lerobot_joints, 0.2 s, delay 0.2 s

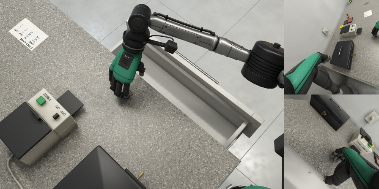R joints 68 51 -29 51 80 -93 -66, 568 -475 929, -7 -10 -99, 57 81 -12, 65, tips 15 8 125, 20 88 125, 4 87 125, -12 87 122, -28 89 109. L joints 131 13 -83 98 87 -96 85, 423 -79 1176, 0 0 -100, -100 0 0, 96, tips 15 12 123, 21 -106 124, 4 -106 125, -13 -107 122, -28 -104 102. Torso joints 230. Camera 496 -63 1721, 5 -43 -90, -100 1 -6
{"right_j1.pos": 68.2, "right_j2.pos": 51.5, "right_j3.pos": -28.9, "right_j4.pos": 50.7, "right_j5.pos": 80.0, "right_j6.pos": -93.2, "right_j7.pos": -66.4, "right_grip.pos": 67, "right_thumb_x.pos": 14.9, "right_thumb_y.pos": 7.8, "right_thumb_z.pos": 124.5, "right_index_x.pos": 20.5, "right_index_y.pos": 88.4, "right_index_z.pos": 125.4, "right_middle_x.pos": 3.8, "right_middle_y.pos": 86.5, "right_middle_z.pos": 125.1, "right_ring_x.pos": -12.4, "right_ring_y.pos": 86.6, "right_ring_z.pos": 121.7, "right_little_x.pos": -27.6, "right_little_y.pos": 88.6, "right_little_z.pos": 108.9, "left_j1.pos": 131.1, "left_j2.pos": 13.1, "left_j3.pos": -83.3, "left_j4.pos": 98.3, "left_j5.pos": 87.0, "left_j6.pos": -96.2, "left_j7.pos": 84.9, "left_grip.pos": 100, "left_thumb_x.pos": 15.1, "left_thumb_y.pos": 12.0, "left_thumb_z.pos": 123.1, "left_index_x.pos": 21.1, "left_index_y.pos": -105.7, "left_index_z.pos": 124.2, "left_middle_x.pos": 4.0, "left_middle_y.pos": -106.2, "left_middle_z.pos": 125.3, "left_ring_x.pos": -12.5, "left_ring_y.pos": -106.9, "left_ring_z.pos": 121.6, "left_little_x.pos": -28.1, "left_little_y.pos": -104.4, "left_little_z.pos": 102.2, "t1.pos": 229.7}

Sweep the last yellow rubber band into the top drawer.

{"right_j1.pos": 67.1, "right_j2.pos": 56.9, "right_j3.pos": -30.0, "right_j4.pos": 49.2, "right_j5.pos": 83.9, "right_j6.pos": -94.1, "right_j7.pos": -71.3, "right_grip.pos": 65, "right_thumb_x.pos": 15.5, "right_thumb_y.pos": 7.5, "right_thumb_z.pos": 124.3, "right_index_x.pos": 21.5, "right_index_y.pos": 83.7, "right_index_z.pos": 125.2, "right_middle_x.pos": 3.8, "right_middle_y.pos": 86.4, "right_middle_z.pos": 125.1, "right_ring_x.pos": -12.5, "right_ring_y.pos": 86.5, "right_ring_z.pos": 121.7, "right_little_x.pos": -27.5, "right_little_y.pos": 88.7, "right_little_z.pos": 108.9, "left_j1.pos": 131.2, "left_j2.pos": 12.9, "left_j3.pos": -83.3, "left_j4.pos": 98.2, "left_j5.pos": 87.0, "left_j6.pos": -96.3, "left_j7.pos": 84.9, "left_grip.pos": 100, "left_thumb_x.pos": 15.1, "left_thumb_y.pos": 12.0, "left_thumb_z.pos": 123.1, "left_index_x.pos": 21.1, "left_index_y.pos": -105.7, "left_index_z.pos": 124.2, "left_middle_x.pos": 4.0, "left_middle_y.pos": -106.2, "left_middle_z.pos": 125.3, "left_ring_x.pos": -12.5, "left_ring_y.pos": -106.9, "left_ring_z.pos": 121.6, "left_little_x.pos": -28.1, "left_little_y.pos": -104.4, "left_little_z.pos": 102.2, "t1.pos": 229.4}
